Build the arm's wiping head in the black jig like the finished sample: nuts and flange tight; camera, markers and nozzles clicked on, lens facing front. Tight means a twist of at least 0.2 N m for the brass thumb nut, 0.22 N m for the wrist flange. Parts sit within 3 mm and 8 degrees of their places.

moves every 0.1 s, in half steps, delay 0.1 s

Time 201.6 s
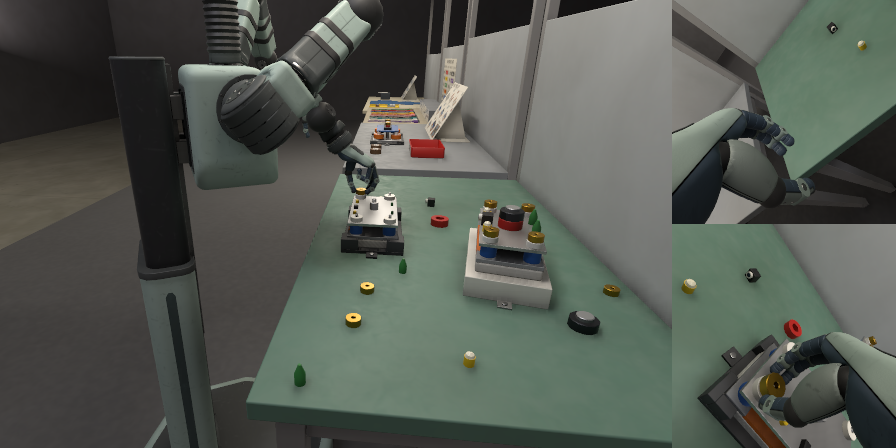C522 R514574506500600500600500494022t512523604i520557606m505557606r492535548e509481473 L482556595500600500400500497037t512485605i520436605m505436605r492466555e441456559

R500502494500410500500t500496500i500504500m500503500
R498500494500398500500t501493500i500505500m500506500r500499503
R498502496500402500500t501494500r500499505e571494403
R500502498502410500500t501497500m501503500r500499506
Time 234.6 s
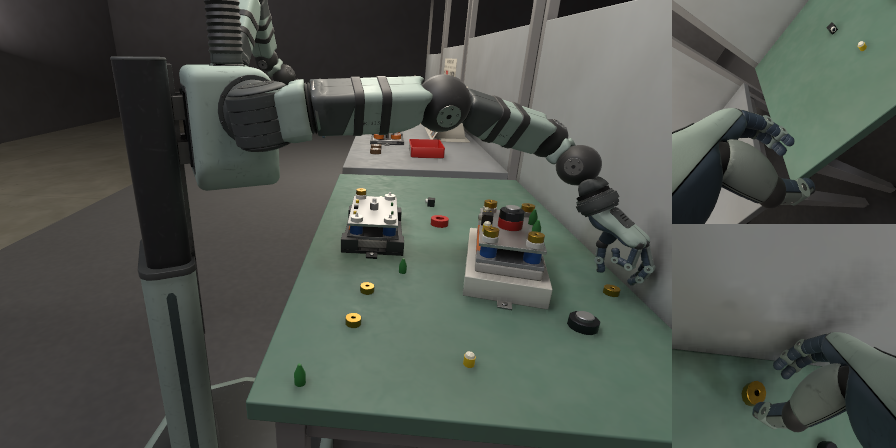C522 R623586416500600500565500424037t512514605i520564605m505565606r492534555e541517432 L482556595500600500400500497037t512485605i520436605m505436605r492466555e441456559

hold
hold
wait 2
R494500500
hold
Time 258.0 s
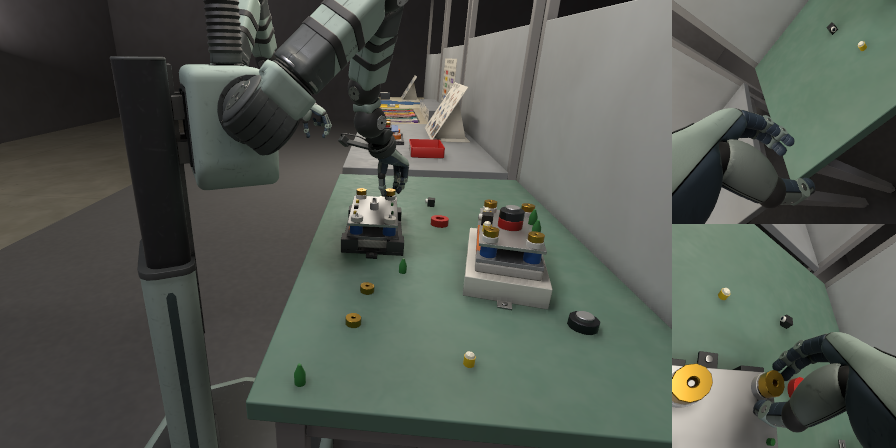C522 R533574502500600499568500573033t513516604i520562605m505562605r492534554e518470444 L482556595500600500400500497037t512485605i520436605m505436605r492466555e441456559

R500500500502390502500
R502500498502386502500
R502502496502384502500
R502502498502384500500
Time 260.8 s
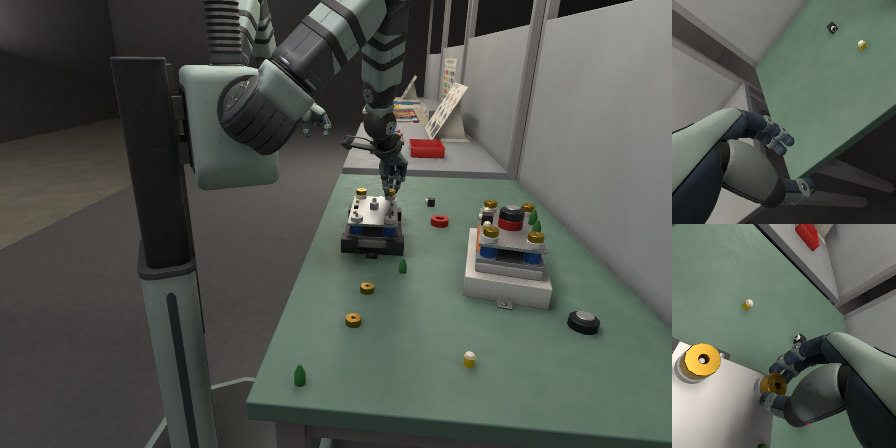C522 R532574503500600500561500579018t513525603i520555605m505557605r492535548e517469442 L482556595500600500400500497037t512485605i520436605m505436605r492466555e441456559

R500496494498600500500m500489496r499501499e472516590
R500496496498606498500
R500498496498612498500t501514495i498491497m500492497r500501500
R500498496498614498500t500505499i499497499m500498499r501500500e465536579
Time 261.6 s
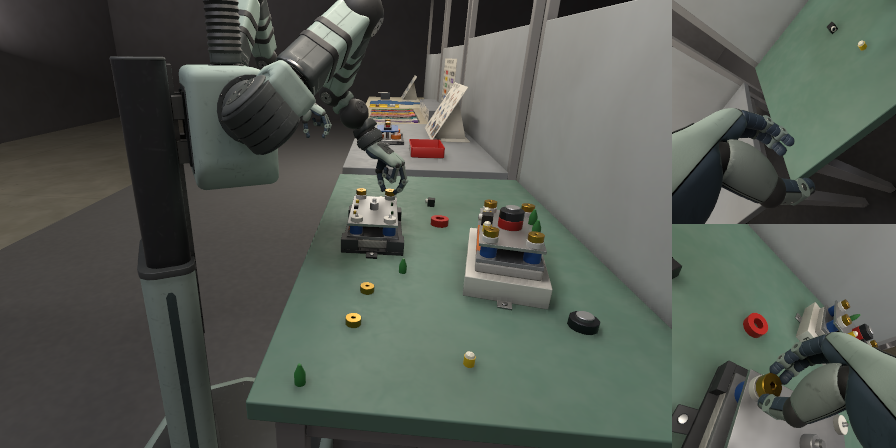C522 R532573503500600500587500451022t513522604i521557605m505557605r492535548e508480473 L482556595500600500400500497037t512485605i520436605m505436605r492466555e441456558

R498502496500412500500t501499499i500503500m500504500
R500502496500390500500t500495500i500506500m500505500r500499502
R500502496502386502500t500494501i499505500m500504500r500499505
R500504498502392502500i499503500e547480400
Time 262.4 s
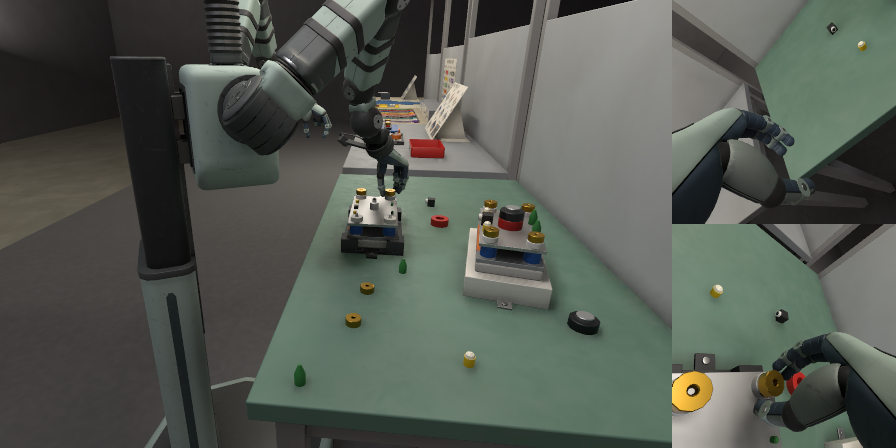C522 R532574502500600500574500567033t513516604i520562605m505562605r492534554e518471446 L482556595500600500400500497037t512485605i520436605m505436605r492466555e441456559

R500500498502394502500
R502502500502388500500
R502502498502384502500r500500501
R502502498500384502500
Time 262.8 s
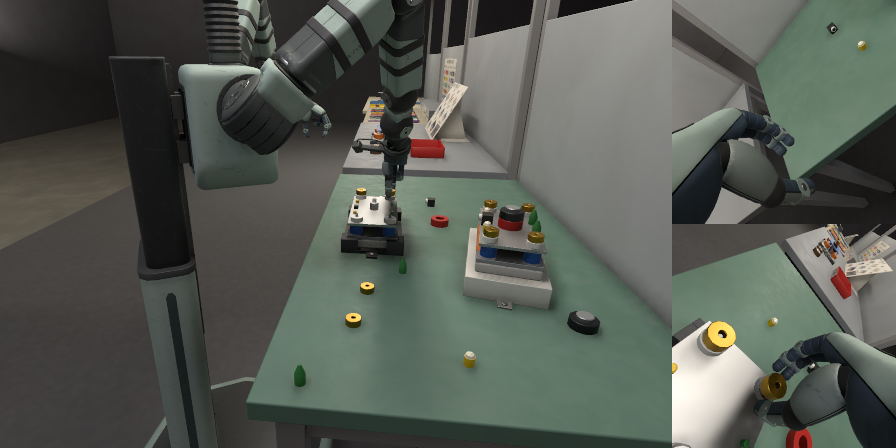C522 R532574503500600500509500600033t513517605i520562605m505562605r491534555e523473434 L482556595500600500400500497037t512485605i520436605m505436605r492466555e441456559

R500502498500384500500
R500502498502384500500
R500500500502386500500
R500502498500386500500t500503500i500497500m500498501
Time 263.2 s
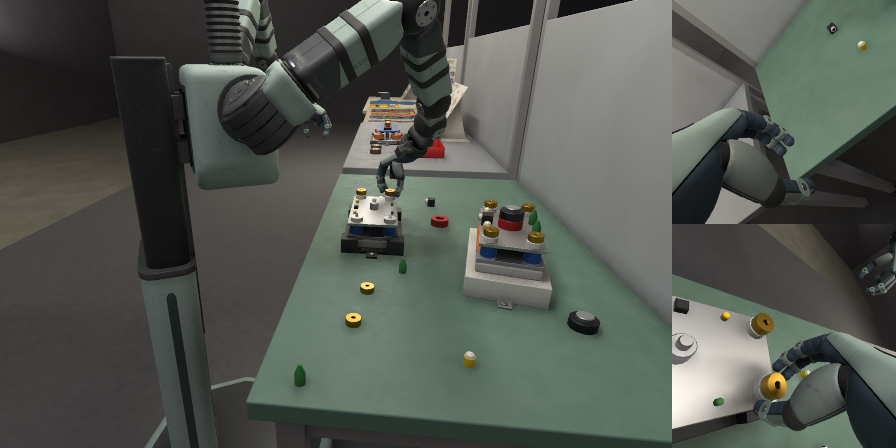C522 R533574502500600500432500574033t513517605i520562605m505562605r491534556e527480440 L482556595500600500400500497037t512485605i520436605m505436605r492466555e441456559

R498502498498386500500t500505500i500495500m500496501
R496502498498404500500t500505500i500495500m500496500
R496500498500446500500t500505500i500495500m500494500
R498500496500482500500t500504500i500495500m500494500
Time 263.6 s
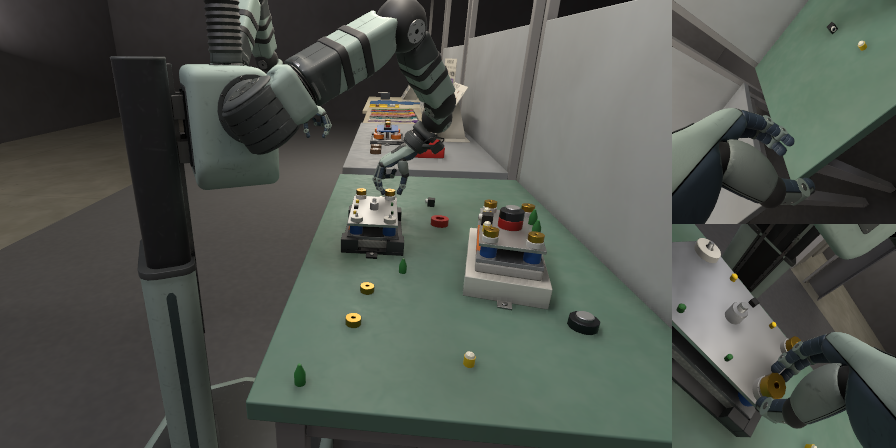C522 R533574503500600500400500505026t513520605i520558605m505559606r491534556e525486457 L482556595500600500400500497037t512485605i520436605m505436605r492466555e441456559

Rt500504499i500498499m500498499
R500502496t501513496i499495498m500496497r500500498
R500502498500518500500t502521493i499491497m499492496
R500502496500560500500t503522492i499490497m499490496r500500497
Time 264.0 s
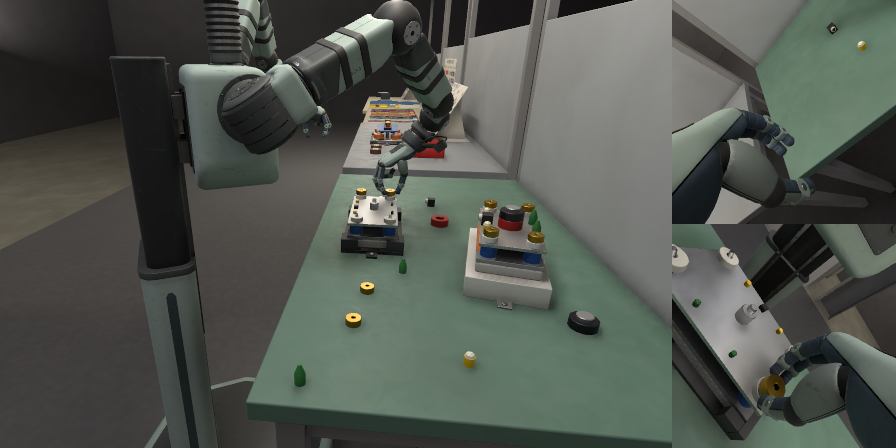C522 R533574503500600500400500496020t513523604i520555605m505556605r491534555e524487459 L482556595500600500400500497037t512485605i520436605m505436605r492466555e441456559

R500502494500598500500t503522492i499489497m499489496
R498502494500612500500r500500498
R498502496500614500500i498488497r500500498
R498502496500616500500m501488496r500500498
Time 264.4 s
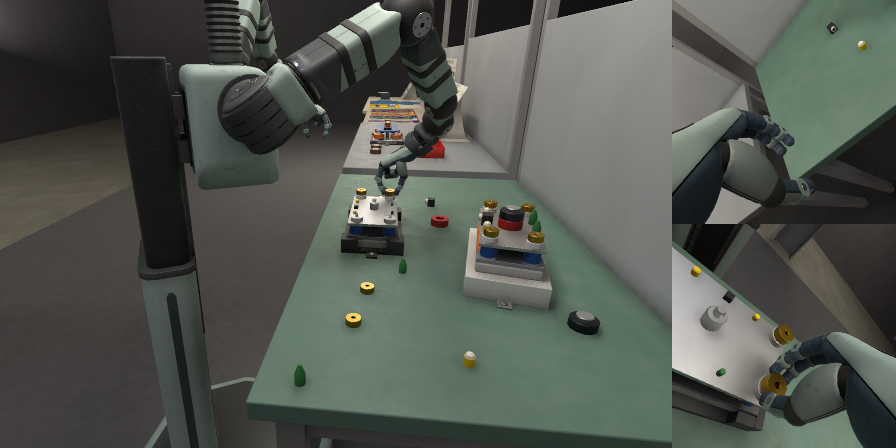C522 R533575503500600500415500552018t513525604i521555605m504556605r491534552e527482446 L482556595500600500400500497037t512485605i520436605m505436605r492466555e441456559

R498502498500616500500
R498502498500616500500t503520493m500489496r500500498e483470457
R498502496500614498500t502519493i498490496m499490496r500501498
R498502496500610498500t502517494i498491497m499491497
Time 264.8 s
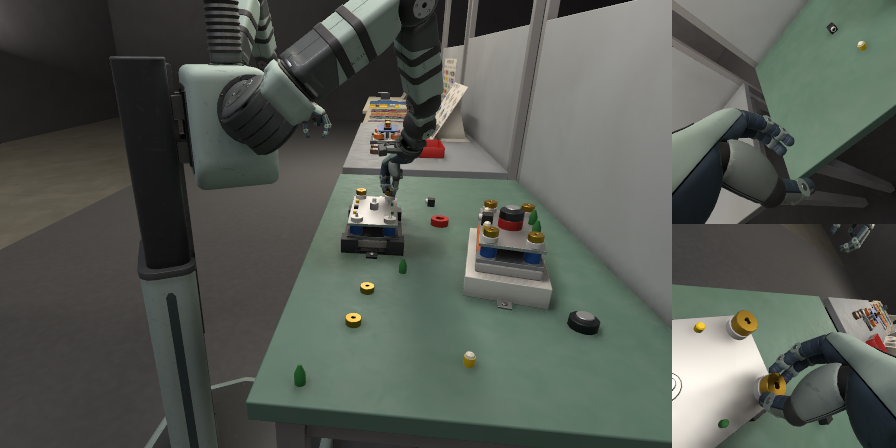C522 R533575503499600500481500598018t513525604i521555605m505556605r491534550e525475434 L482556595500600500400500497037t512485605i520436605m505436605r492466555e441456559

R500502496500608498500t502515495r500501498e461466545
R500502496498602500500t502516495e470480552
R500500496498598500500r500501498e480498560
R500500496500598498500e485512571
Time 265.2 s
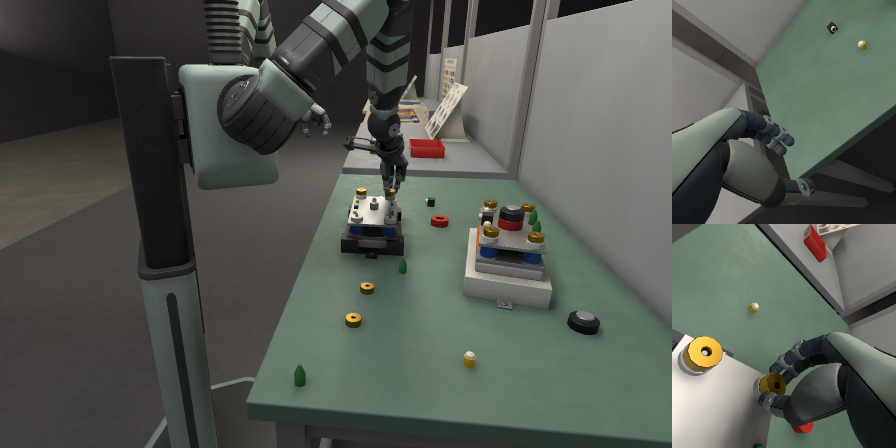C522 R532575503500600500554500584018t513525604i521555605m505556605r491535548e518470441 L482556595500600500400500497037t512485605i520436605m505436605r492466555e441456559

R500498494500598498500e480520586
R500496496500604498500
R500496496498610498500e449516598
R498496496498614498500t500508498i499495499m500496499
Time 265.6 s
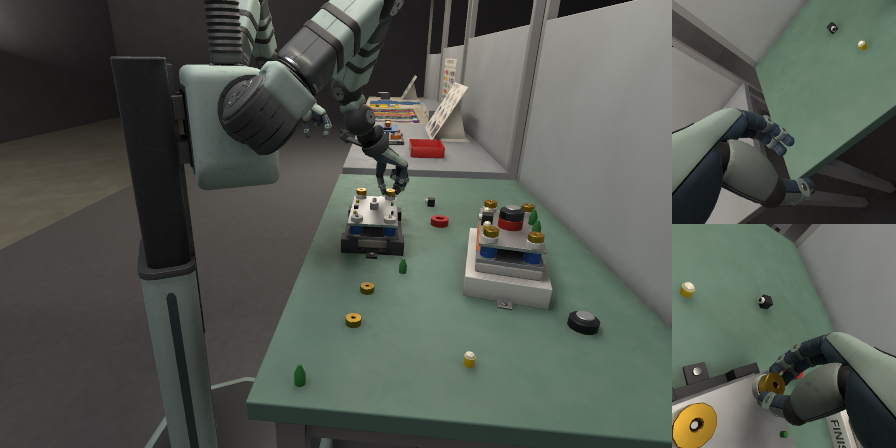C522 R533574503499600500596500529018t514524604i521555605m505555605r491536547e514473458 L482556595500600500400500497037t512485605i520436605m505436605r492466555e441456559

R500498496500616498500t500501500i500501500m500501500e475540570
R500498494500590498500t500500499
R498500494500546500500t500500499i500501500m500501500
R500500494500488500500i500501500m500501500
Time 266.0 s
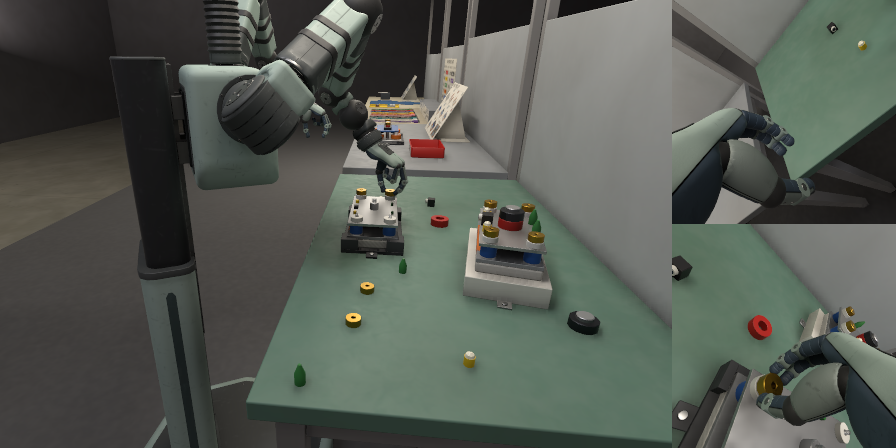C522 R532574503500600500589500454021t514522605i521557605m505556605r491536547e508480473 L482556595500600500400500497037t512485605i520436605m505436605r492466555e441456558

R500500496500434500500t501500500i500501500m500502500e515476463
R500502496500398500500t500496500i500505500m500505500
R498504496502386502500t499494500m500505500r500499504
R498504496502390502500t499495500
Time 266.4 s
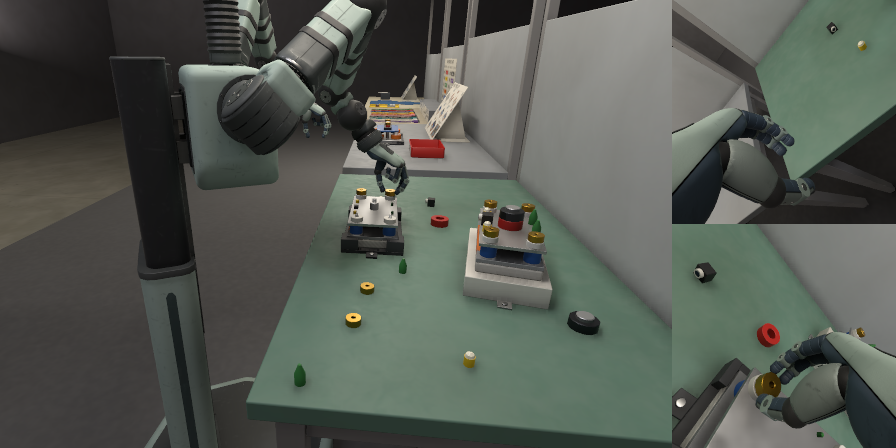C522 R532574503500600499599500488025t514521604i521559605m505558605r491536547e510476467 L482556595500600500400500497037t512485605i520436605m505436605r492466555e441456558

R500504498502396500500i499501500m501502500r500499504e545482399
R500504498502400500500t499499500r500499505e527480404
R500504498502402500500e516480413
R500502498502404502500r500499504e511488431
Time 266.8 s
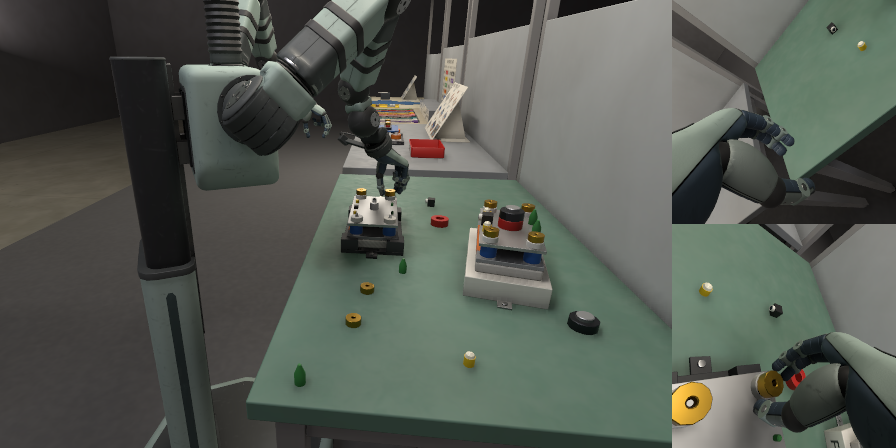C522 R533574502500600499580500560033t513516604i520562605m505562605r491534552e518472448 L482556595500600500400500497037t512485605i520436605m505436605r492466555e441456559

R500502498502398502500e518502443
R500500500502390502500r500500501
R500502500502384502500
R502502498502384502500
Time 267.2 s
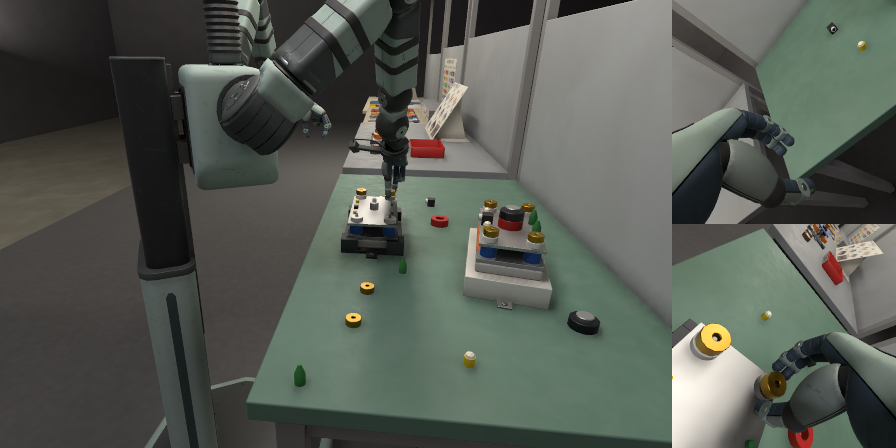C522 R532575502500600500520500598033t513516604i520562605m506562605r492534555e522472435 L482556595500600500400500497037t512485605i520436605m505436605r492466555e441456559

R502502498500384500500
R500502498500384500500
R498500500500386500500
R498502498500386500500i500499500m500499500
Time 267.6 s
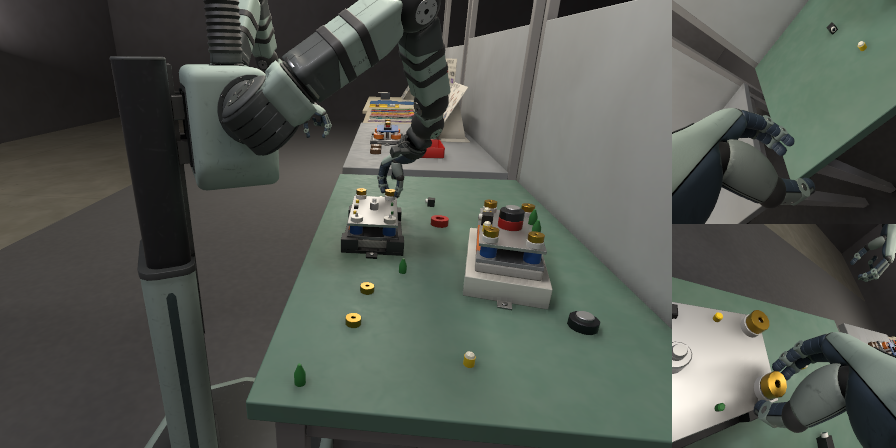C522 R533575502500600500441500581033t513516604i520562605m506562605r492534555e527479439 L482556595500600500400500497037t512485605i520436605m505436605r492466555e441456559

R498502498500386500500t500504500i500495500m500495500
R498502498500388502500i500495500
R498502498500424502500t500504500i500495500m500495500
R498502498500466500500t500503501i500495500m500495500
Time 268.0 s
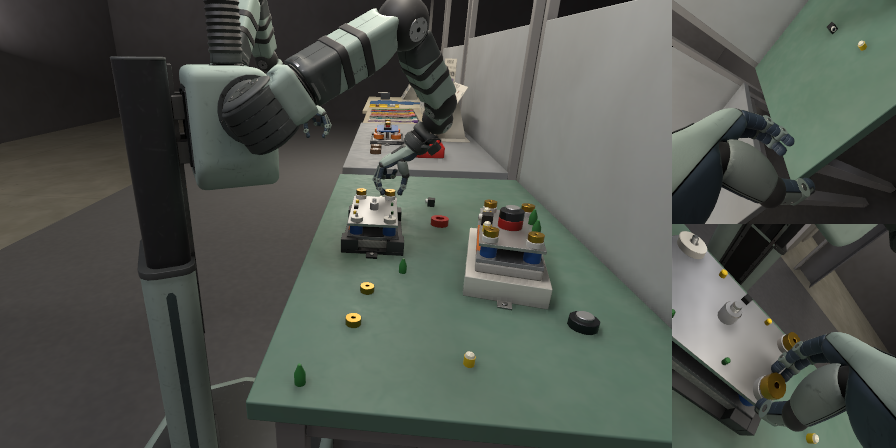C522 R533575503500600500401500512027t513519604i520558605m506559605r492534555e525486456 L482556595500600500400500497037t512485605i520436605m505436605r492466555e441456559

Rt500503501i500498500
R500500494t500504500i500500499m500499500
R500500496498506500500i500497499m500498499
R500502496498538500500t501512496i499492498m499493497r500500498
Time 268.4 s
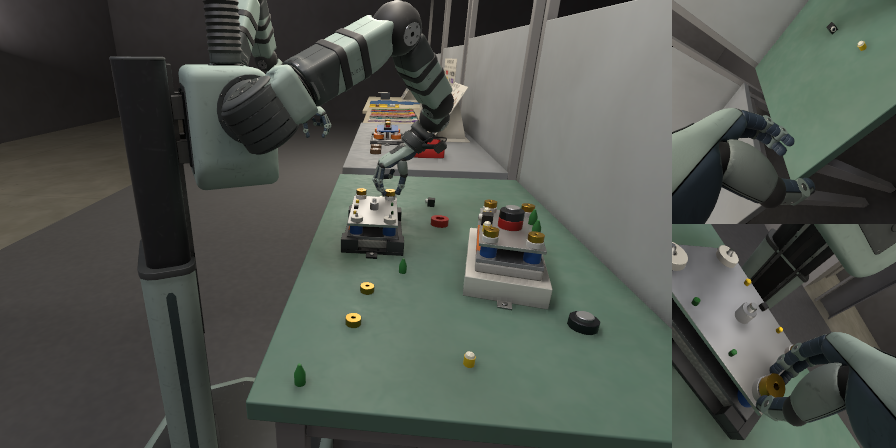C522 R533575503500600500400500497022t513521605i520556606m506556606r492534555e524487459 L482556595500600500400500497037t512485605i520436605m505436605r492466555e441456559

R500502494500580500500t502518494i499488497m499489495
R500500494502608500500t502521493i498488497m499488495r500500497
R500498494502614500500t503522492i498488496m500487495e512468407
R500498496500616500500r500500498
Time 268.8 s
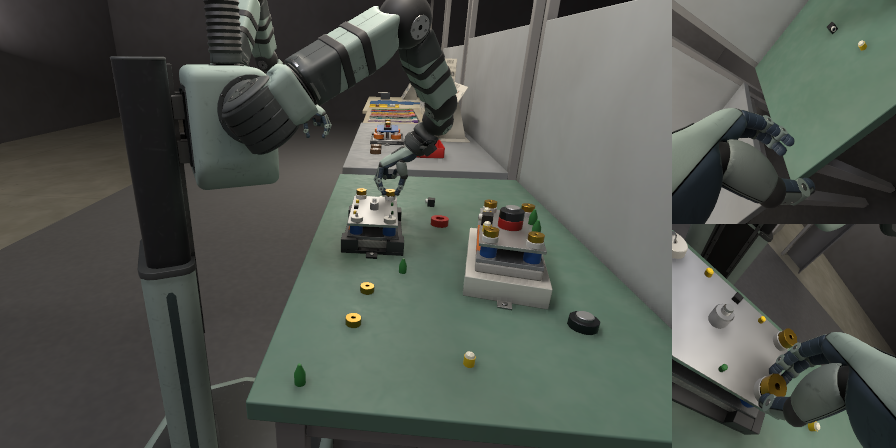C522 R533575503500600500410500543018t512524604i521554605m505555605r492534553e527483448 L482556595500600500400500497037t512485605i520436605m505436605r492466555e441456559

R500500496500616500500t503519494r500500498
R500500498500616498500t503517494i498490497r500500498
R500500496500616498500t502516494m499488495r500500498
R500500496500614500500t502514495i498492497m499490496r500500498
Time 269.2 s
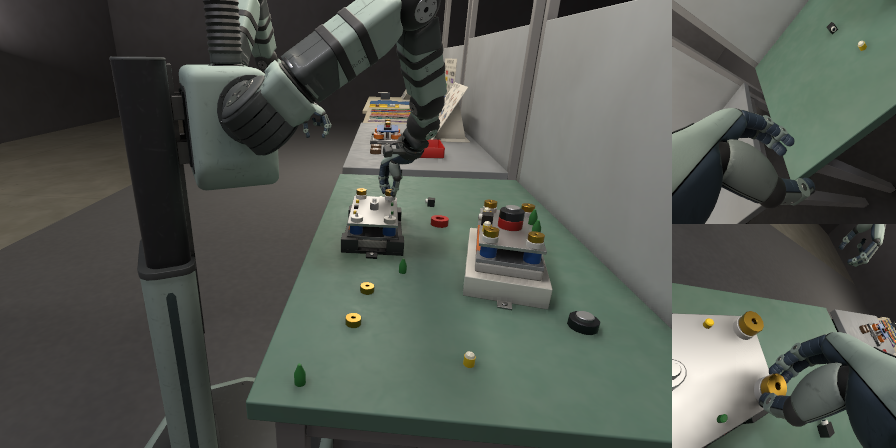C522 R533575503500600500470500596018t513524604i521554605m506556606r492534551e526476434 L482556595500600500400500497037t512485605i520436605m505436605r492466555e441456559

R500500494500612500500t501512497i498492498m499491497r500501498
R500500494498606498500m500490496r500501498e463472549
R500498494498600498500t501514496i498490498m500489496e476490554
R499498492500598498500t501513496i498490497r500501499e484506563
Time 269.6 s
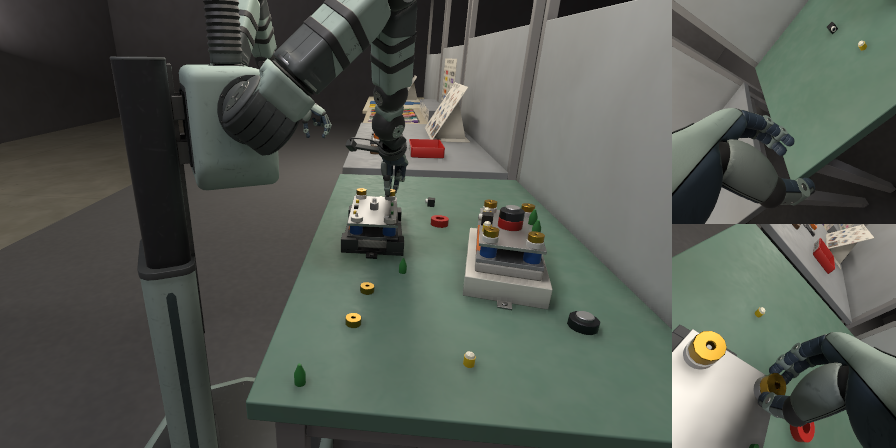C522 R532575503499600500547500588019t514524604i520555606m505556606r492535548e519470439 L482556595500600500400500497037t512485605i520436605m505436605r492466555e441456559

R499498492500598498500t500512496i498491497m500491496r500501499e486518579
R500496494498600498500t499510497i499492497m500492497e470518592
R500496494498606498500t498509498i499492498r500501499
R498496494498612498500t499508498i499494499m500494498
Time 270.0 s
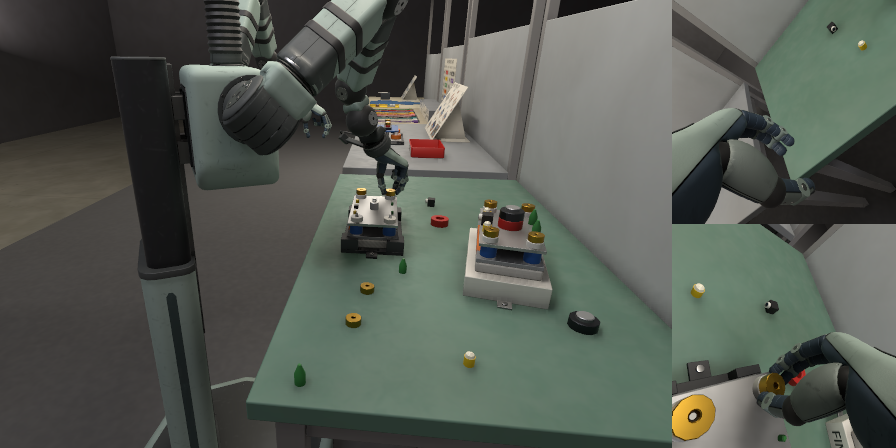C522 R533574503499600500593501538019t514523604i520555605m505555605r491536547e516473454 L482556595500600500400500497037t512485605i520436605m505436605r492466555e441456558

R498496494498616498500t500503499i499498500m500498499
R498498494500610498500t501501500i500501500m500501500r500499501e483544565
R498500496500570498500t501501500i500501500
R498502496500518500500t501500500i500501500m500503501
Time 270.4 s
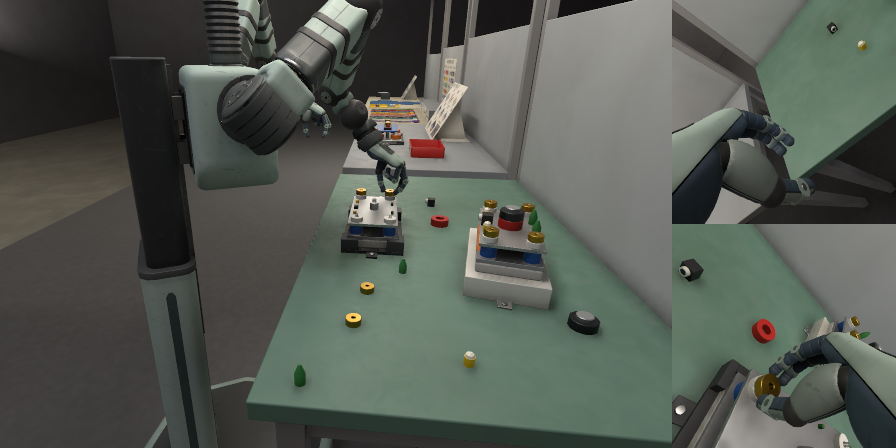C522 R533573503500600500591500459021t513522605i520556606m506555605r491536547e508478471 L482556595500600500400500497037t512485605i520436605m505436605r492466555e441456558

R500502496500458500500i499501499m500502500
R500502496500412500500t501498499i499504499m500504500
R498502496500390500500t500495500i500507500m500506500r500499502e533468428
R498504496500386500500t499494499i500505500m500505500r500499504
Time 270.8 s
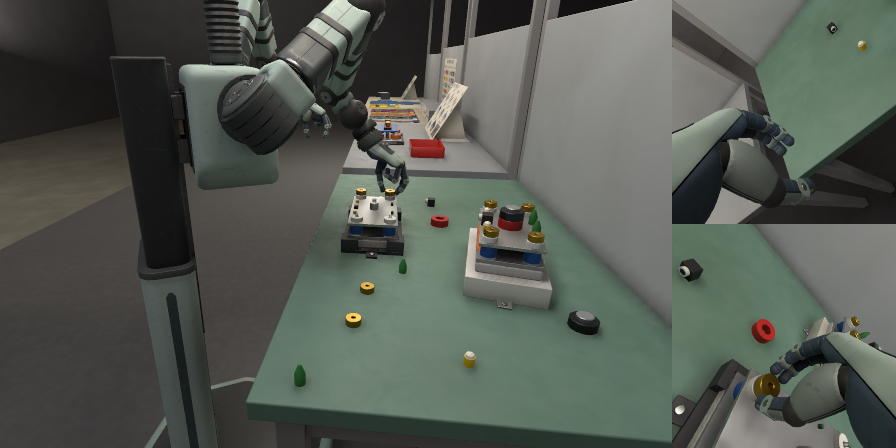C522 R533573502500600500597500478024t514520605i520557605m506558605r491535548e509477468 L482556595500600500400500497037t512485605i520436605m505436605r492466555e441456558

R500506498502392502500t499497500r500499505e553484398
R500504498502398502500t499499500r500499505e535478399
R498504498502402500500r500500504e520476408
R498502498502404500500e510484421
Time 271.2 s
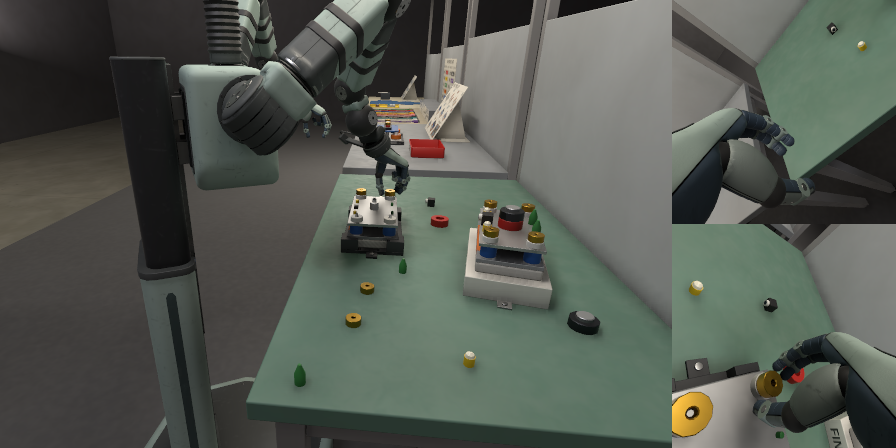C522 R533574502500600499585501553034t513516604i520562605m506562605r492534553e518472449 L482556595500600500400500497037t512485605i520436605m505436605r492466555e441456559

R500502498502402502500e512494437
R500500500502394502500r500500501
R502500500502386502500
R502502498502384502500
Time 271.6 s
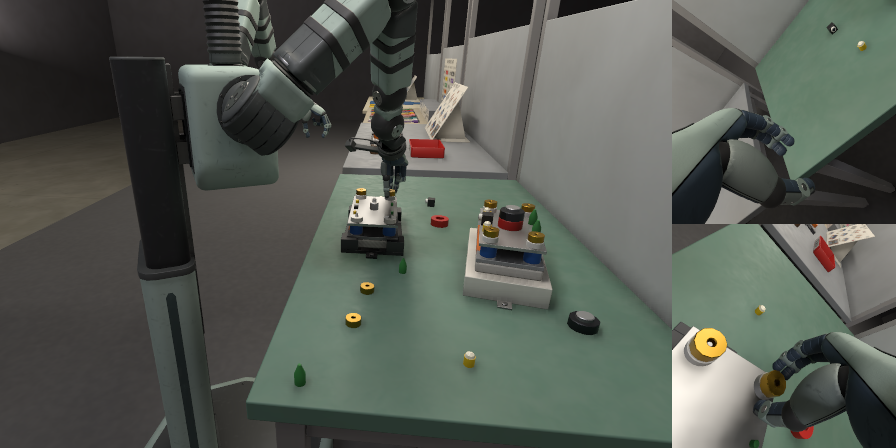C522 R532575502500600499530500595034t513516604i520562605m506563605r492534555e521471436 L482556595500600500400500497037t512485605i520436605m505436605r492466555e441456559

R502502498502384500500
R500502498500384500500
R500500498500384500500
R500502498500386502500
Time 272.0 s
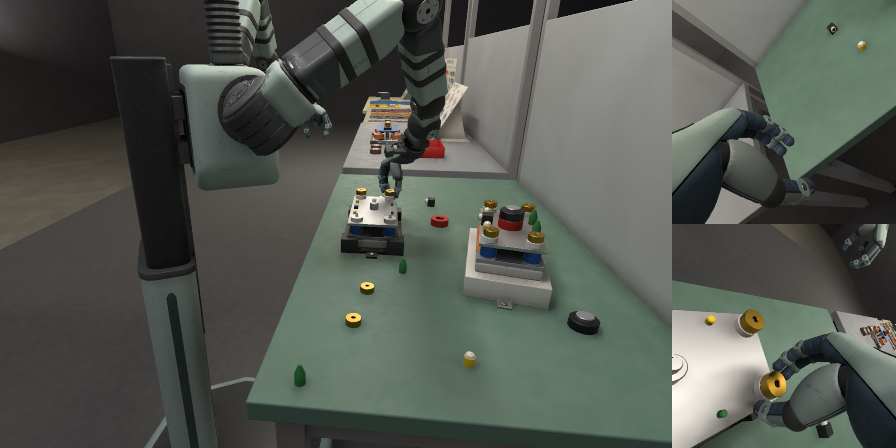C522 R533575502500600500450500586034t513516604i520562605m506563605r492534556e527478436 L482556595500600500400500497037t512485605i520436605m505436605r492466555e441456559

R498502500500386502500t500503500i500497500m500497500
R498502500500386500500t500505500i500495500m500494500
R498500498500402500500
R496500496500446500500t499504500i500495500m500494500
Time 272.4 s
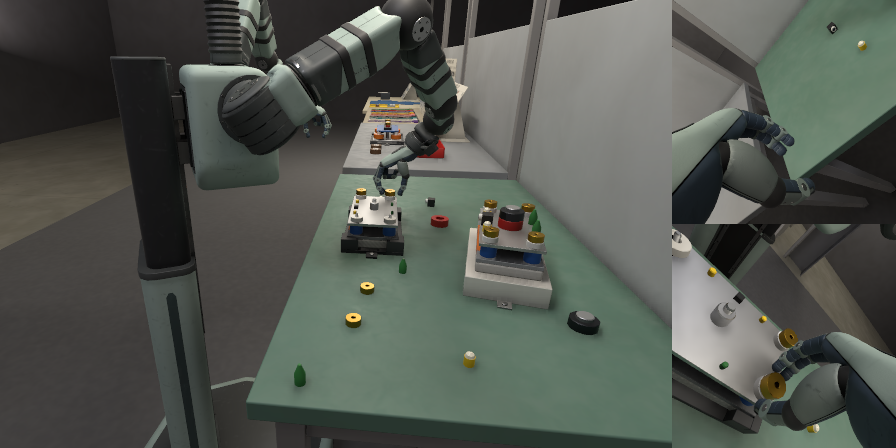C522 R533575503500600500402500522029t513518604i520560605m506560606r492534556e526485453 L482556595500600500400500497037t512485605i520436605m505436605r492466555e441456559

R498502496500482500500t499504500i500495500m500499500
Rt500504500
Rt500502500i500499500m500497499
R500502496500518500500t501510497i499495498m499491497r500500498
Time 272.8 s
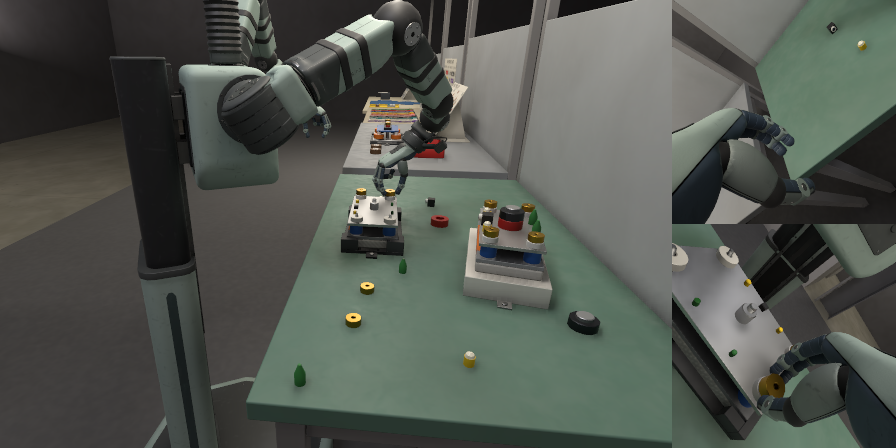C522 R533575503500600500400500497022t512522605i520556606m506557606r492534556e524487459 L482556595500600500400500497037t512485605i520436605m505436605r492466555e441456558

R500502496500558500500t502519494i499491497m499487495
R500502496500590500500t503521492i498489496m499487494r500500497
R500500494500604500500t503522492i498489497m500486495
R500500496500608500500i498489497r500500498
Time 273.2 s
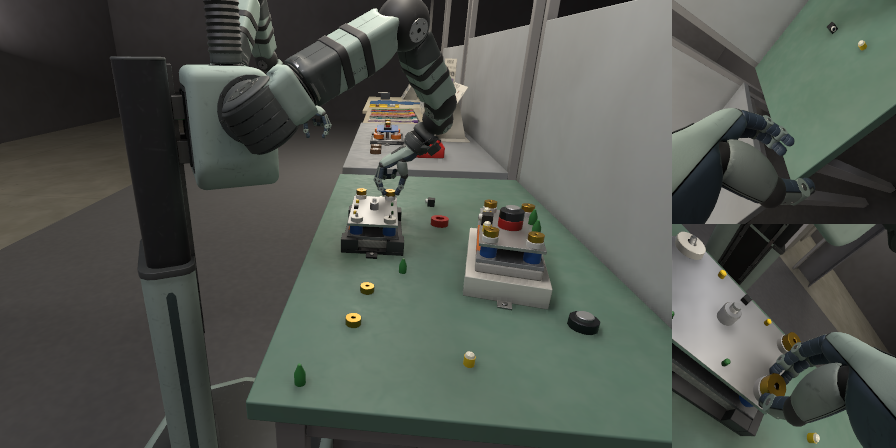C522 R533575503500600500405500531018t512524604i520555605m505555605r492534554e527484451 L482556595500600500400500497037t512485605i520436605m505436605r492466555e441456559

R500500496500608500500r500500498
R500500496500608500500t503519493m499486494r500500498
R498502496500608500500t502517494i499490497m499488495r500500498e487472451
R498502496498608500500t502515495i499491497m499489496r500500498
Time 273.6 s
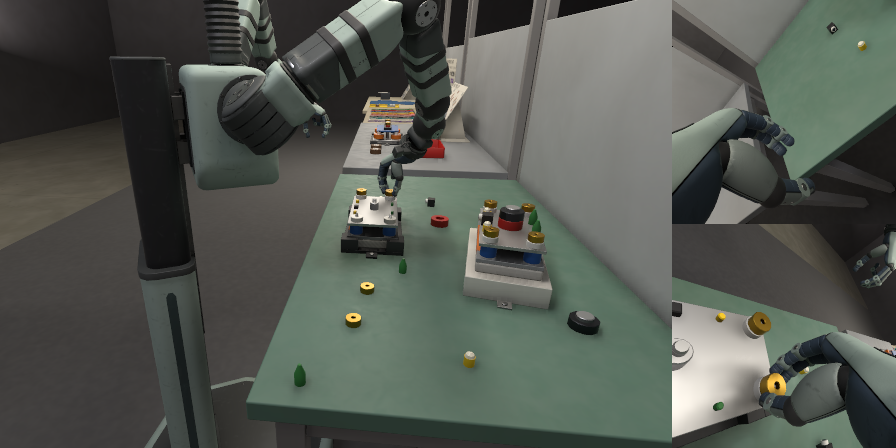C522 R533575503500600500454500589018t513525604i520555605m506556606r492534551e526478436 L482556595500600500400500497037t512485605i520436605m505436605r492466555e441456559

R500500496498608498500t501514496r500501498
R500500496498606498500t501513496i498492498r500501498
R500500494500600498500r500501498e459466551
R500500494500594498500t501510497i498494498m500492497e457474567
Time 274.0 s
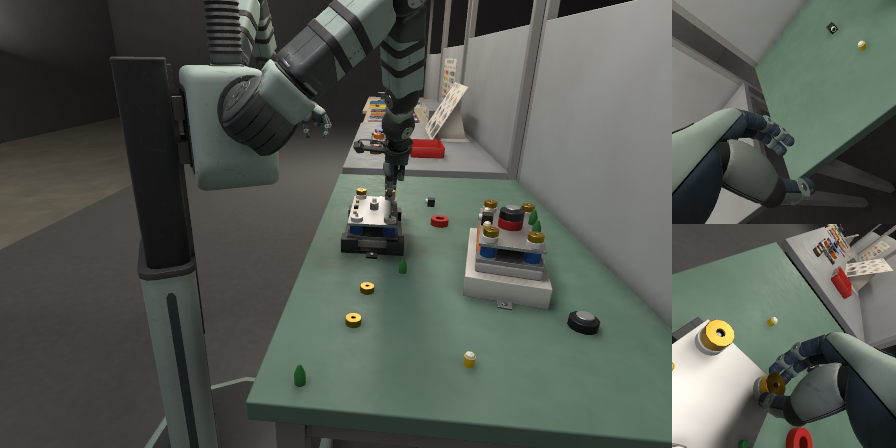C522 R533575503499600500528500596018t513524604i521555605m505556606r492535549e521471436 L482556595500600500400500497037t512485605i520436605m505436605r492466555e441456559

R500500494500592498500t500503499i500498499m500497499r500500501e446480586
R500498494500590498500t499500500i501500500m500501500e440486594
R500496494500568498500t499500500
R500498496500534498500t499499500i500501500m500501500
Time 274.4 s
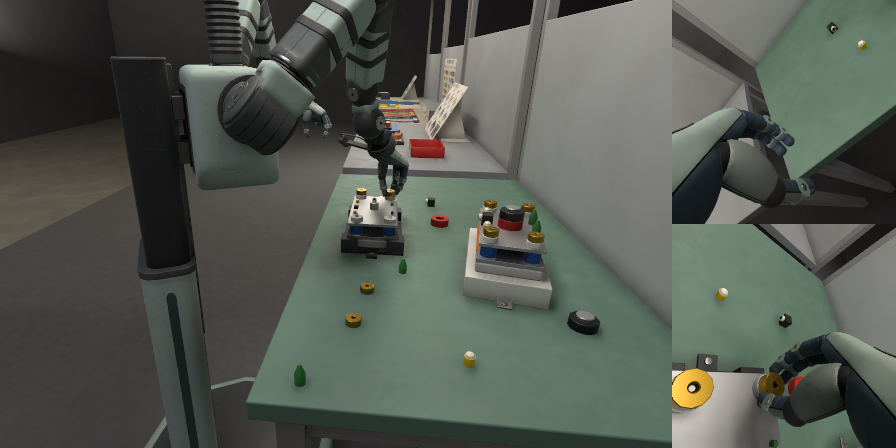C522 R533574503500600500581500559020t514523604i521556605m506556606r492535549e511468452 L482556595500600500400500497037t512485605i520436605m505436605r492466555e441456559

R500502496500486500500t500499500m500501500
R500506496500440502500t500497500i499502500m500503500e517492453
R500506496500412502500t500494500i499505499m500506499r500499502e514488447
R498502498500402500500t500495500i499506499m500504499r500499504e528500440
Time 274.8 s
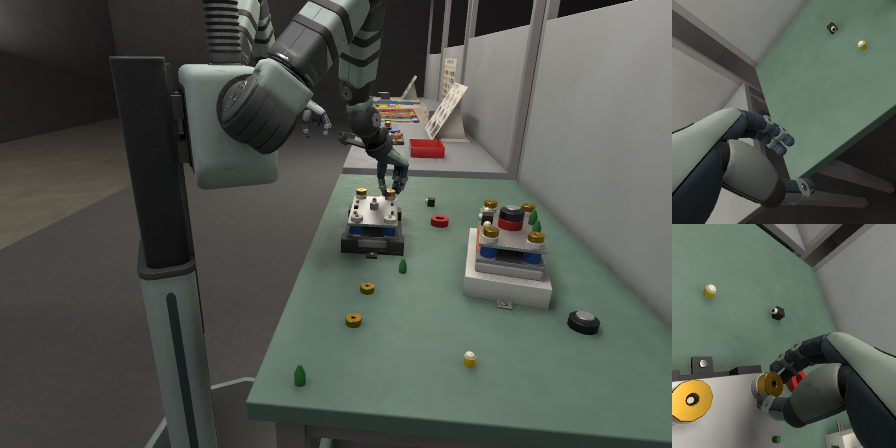C522 R533575502500600500579500562024t513522604i521559606m506558606r492535549e510467452 L482556595500600500400500497037t512485605i520436605m505436605r492466555e441456559

R498500500502400500500i499505499r500499505
R498500500502396500500i499501500
R500502498502392500500r500500503
R502502498502392502500
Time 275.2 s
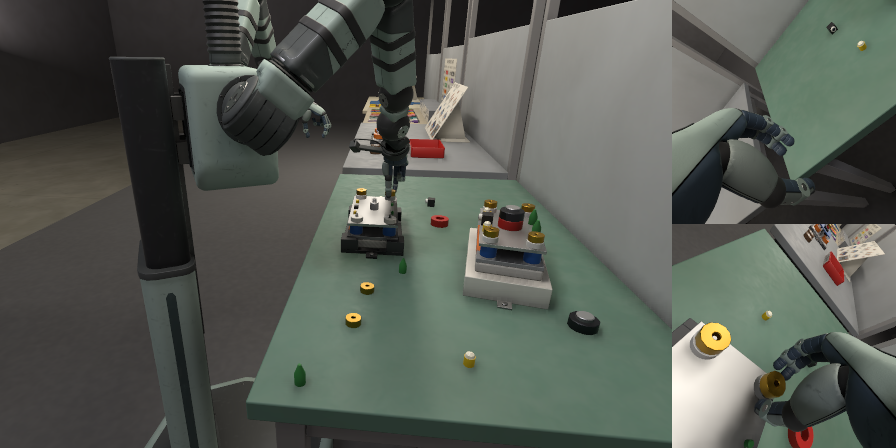C522 R533575502500600499519501598033t513517604i520564605m506562605r492534554e518470440 L482556595500600500400500497037t512485605i520436605m505436605r492466555e441456559

R502502498502392502500i500499500
R500500498502392500500
R498502498500394500500
R498502498500394500500
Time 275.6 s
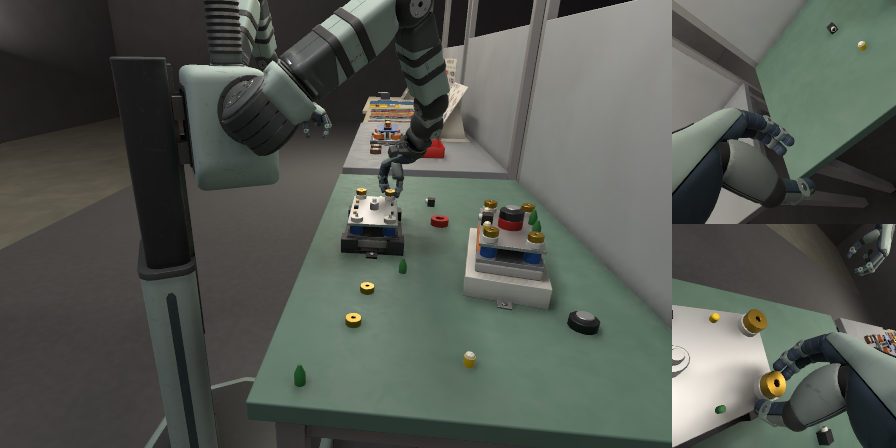C522 R533575502500600500445500584033t513517604i520563605m506562605r492534555e525477441 L482556595500600500400500497037t512485605i520436605m505436605r492466555e441456559

R498502498500394502500t500502500i500499500m500498500
R498502498500394500500t500504500i500495500m500495500
R496502498500406500500t500504500i500492500
R496500498498444500500t500504500i500496500m500495500
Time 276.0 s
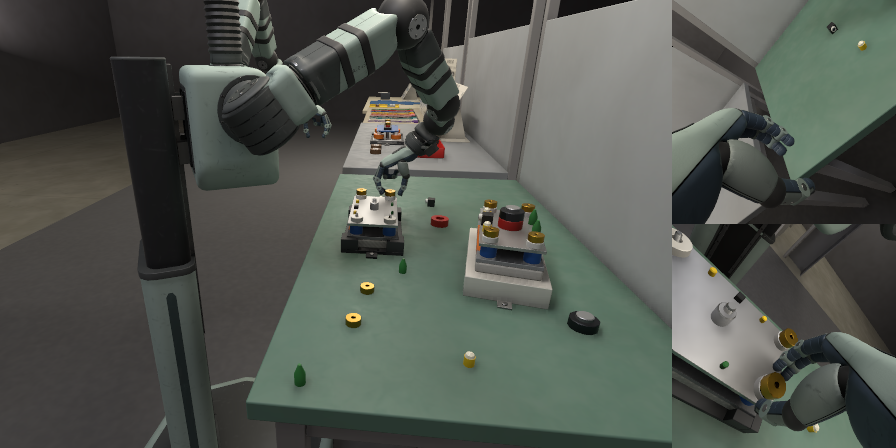C522 R533575503500600501402500522030t513518604i520561605m506560605r492534555e525485455 L482556595500600500400500497037t512485605i520436605m505436605r492466555e441456559

Rt500503500i500496500m500495500
Rt500503500i500501500
Rt500501500i500500501m500499500
Rt501510498i500496499m499495498r500500499
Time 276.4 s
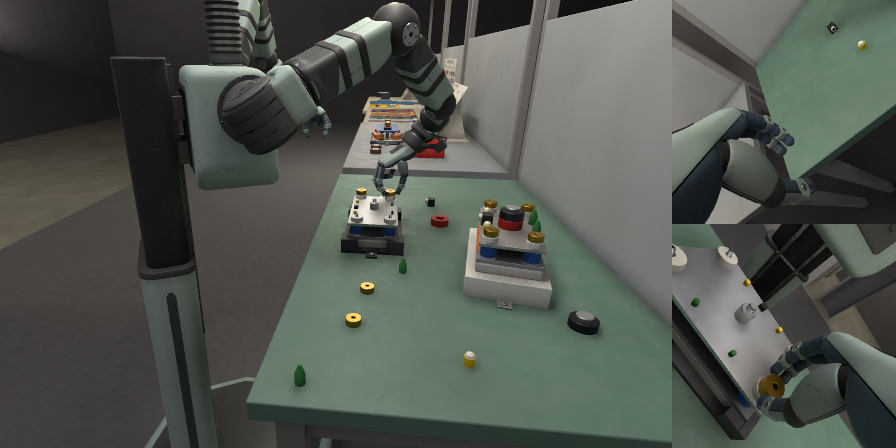C522 R533575503500600500400500497022t513521604i520557605m506556606r492534555e524488460 L482556595500600500400500497037t512485605i520436605m505436605r492466555e441456558

Rt502518495i499491498m499491496r500500497
Rt502520494i499490497m499489496
R498502498500518500500t502522492i498490497m500488495
R498504498500544500500r500500498
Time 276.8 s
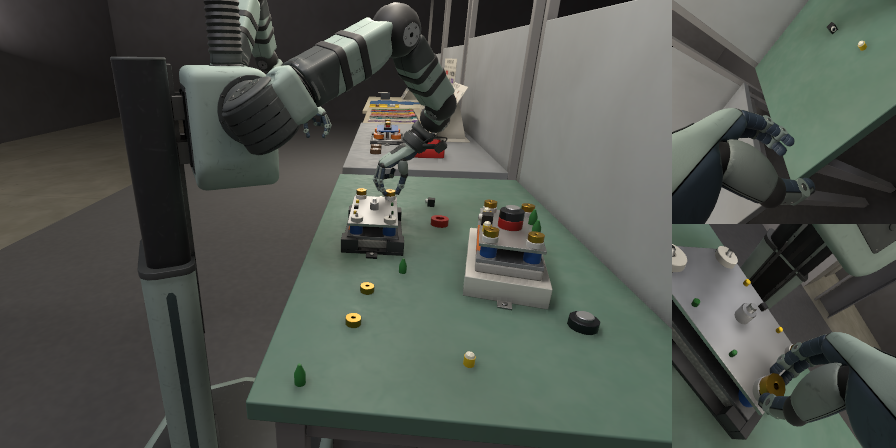C522 R533575503500600500400500498019t513524604i520555605m505556605r492534553e524488460 L482556595500600500400500497037t512485605i520436605m505436605r492466555e441456558

R500502498502560500500t503523492i498488497m500487495r500500498
R500502498502564500500t502519493i499490497m500488495r500500498
R500502498500564500500m500488496r500500498
R500502498500564500500t502520493r500500498
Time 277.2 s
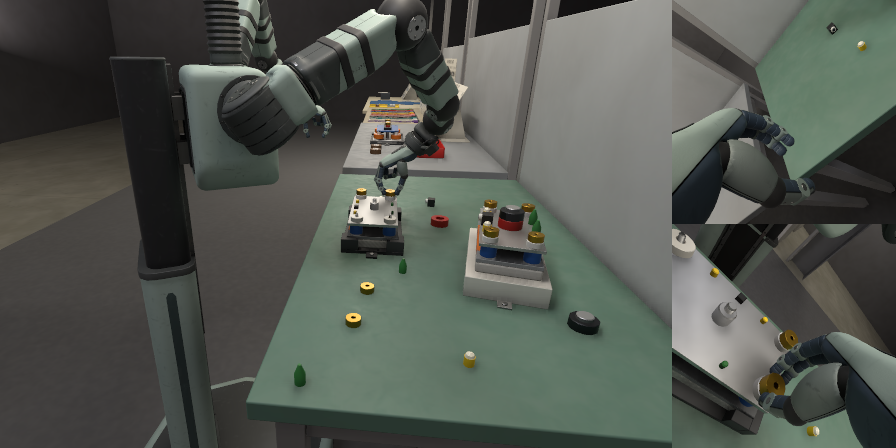C522 R533575503500600500406500534018t513524604i520555605m505555605r492534551e526484453 L482556595500600500400500497037t512485605i520436605m505436605r492466555e441456559

R500502496500546500500t502519493r500501498
R500502496500522500500r500501498
Rt503520493m499488495
Rt503521492i498490497m499487494r500501499
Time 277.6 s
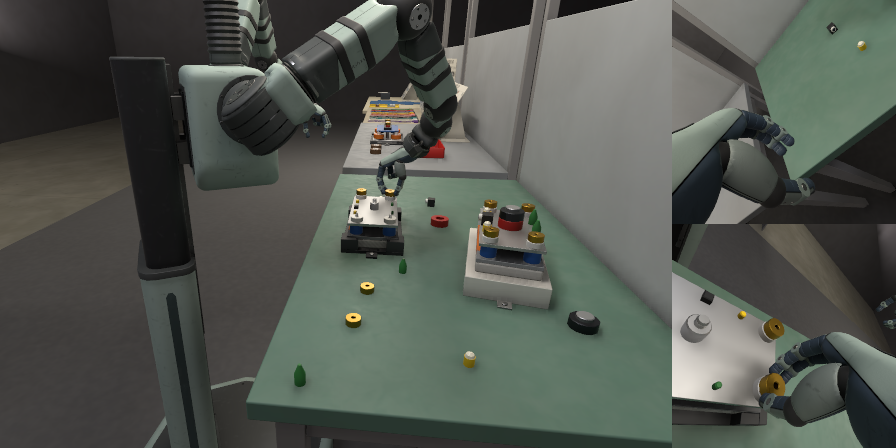C522 R533575503499600500422499562018t512524604i521555605m506555606r492535548e526481447 L482556595500600500400500497037t512485605i520436605m505436605r492466555e441456559

Rt504525490i498488496m499485493r500501499
R500502496500508498500t504527489i497486496m499484493
R500502496500520498500
R500502496500528500500m498484493
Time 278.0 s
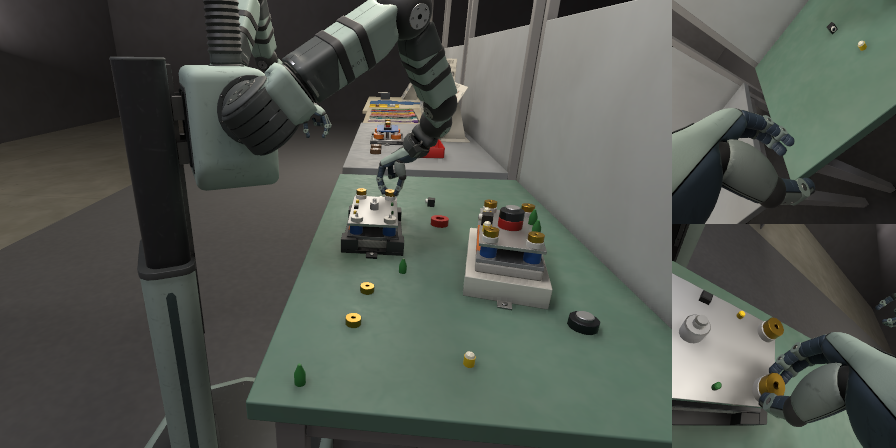C522 R533575503500600500423500564018t513524604i521555605m506555605r492536547e525480447 L482556595500600500400500497037t512485605i520436605m505436605r492466555e441456559

R500502496500532500500i498486495
R500502496500532500500
R500502496500530500500
R500502496500530500500
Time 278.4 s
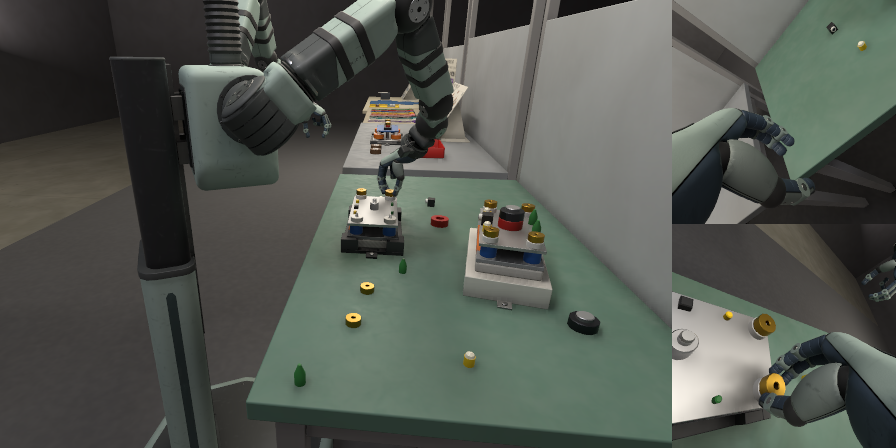C522 R533575503500600500438500579018t512524604i520554605m505555605r492536547e525478443 L482556595500600500400500497037t512485605i520436605m505436605r492466555e441456559

R500502496500532500500
R500502496500532498500
R500502496500530498500
R502502496500522500500
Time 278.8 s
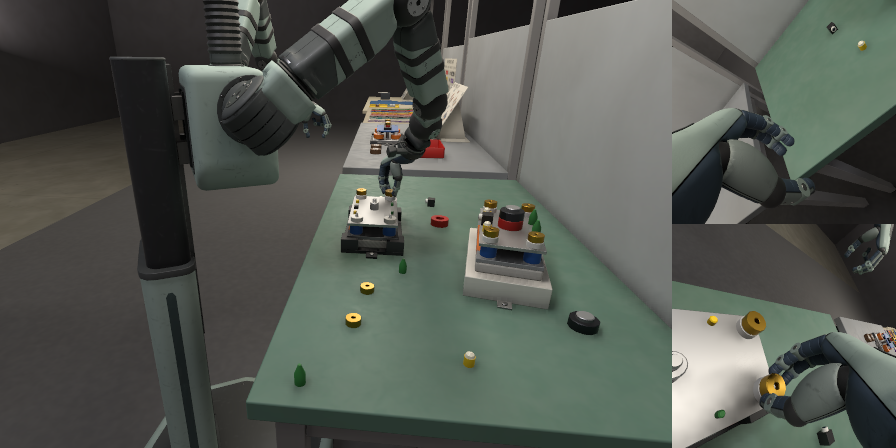C522 R533575503500600500457500590017t511524604i521554605m505555605r492536547e524476440 L482556595500600500400500497037t512485605i520436605m505436605r492466555e441456559

Rt506527488
hold
hold
R500502498500512500500
